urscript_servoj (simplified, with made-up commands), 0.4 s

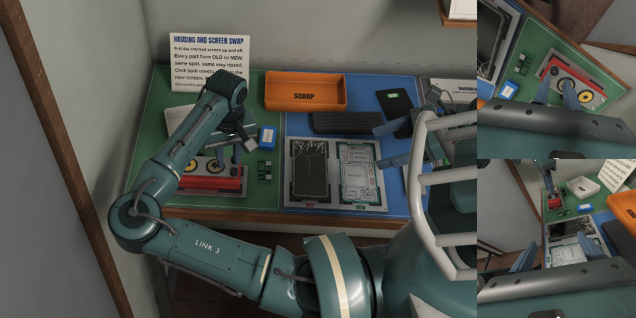R joints 128 47 -122 132 -67 13 -5, 365 4 148, 20 84 -51, 97 -24 0, 78. L joints 103 63 -90 105 98 -100 -130, 435 311 90, 1 0 -100, -12 99 0, 25. Torso joints 287. Base. Camera -308 417 1010, 62 -11 -77, -17 -98 0
right: servoj([2.2407, 0.8160, -2.1297, 2.3092, -1.1777, 0.2200, -0.0823])
right: rq_move(73)
left: servoj([1.7899, 1.1011, -1.5634, 1.8373, 1.7151, -1.7379, -2.2697])
left: rq_move(196)
set_torso([0.287])
set_base([0.000, 0.000, 0.0000])

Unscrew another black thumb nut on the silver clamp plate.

right: servoj([2.2414, 0.8154, -2.1310, 2.3094, -1.1788, 0.2192, -0.0816])
left: servoj([1.7655, 1.1175, -1.5181, 1.8993, 1.7212, -1.7529, -2.6877])
